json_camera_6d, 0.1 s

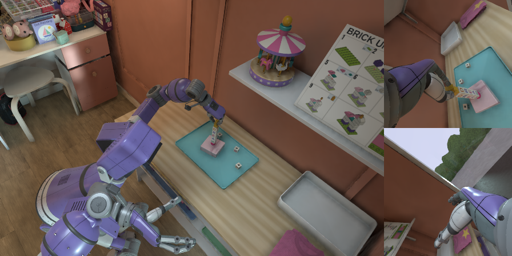R -21 244 716, 94 -18 30, 32 77 -55, 96, tips 15 -12 123, 21 106 124, 4 106 125, -13 107 122. L 118 -31 1328, 10 44 89, -87 -39 29, 5, tips 15 -33 124, 17 -61 126, 6 -45 62, -10 -43 56. Base. Camera 1922, 5 -67 -74
{"right": {"position": [-0.021, 0.244, 0.716], "rotation": [0.138, -0.610, -0.781, 0.323, 0.773, -0.547], "gripper": 0.096, "thumb": [0.015, -0.012, 0.123], "index": [0.021, 0.106, 0.124], "middle": [0.004, 0.106, 0.125], "ring": [-0.013, 0.107, 0.122]}, "left": {"position": [0.118, -0.031, 1.328], "rotation": [-0.482, 0.806, -0.344, -0.871, -0.394, 0.294], "gripper": 0.005, "thumb": [0.015, -0.033, 0.124], "index": [0.017, -0.061, 0.126], "middle": [0.006, -0.045, 0.062], "ring": [-0.010, -0.043, 0.056]}, "base": [0.000, 0.000, 0.000]}

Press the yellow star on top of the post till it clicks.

{"right": {"position": [-0.021, 0.244, 0.716], "rotation": [0.138, -0.610, -0.781, 0.323, 0.773, -0.547], "gripper": 0.096, "thumb": [0.015, -0.012, 0.123], "index": [0.021, 0.106, 0.124], "middle": [0.004, 0.106, 0.125], "ring": [-0.013, 0.107, 0.122]}, "left": {"position": [0.090, -0.039, 1.300], "rotation": [-0.481, 0.806, -0.344, -0.871, -0.395, 0.293], "gripper": 0.016, "thumb": [0.015, -0.024, 0.124], "index": [0.016, -0.070, 0.125], "middle": [0.006, -0.045, 0.064], "ring": [-0.010, -0.042, 0.059]}, "base": [0.000, 0.000, 0.000]}
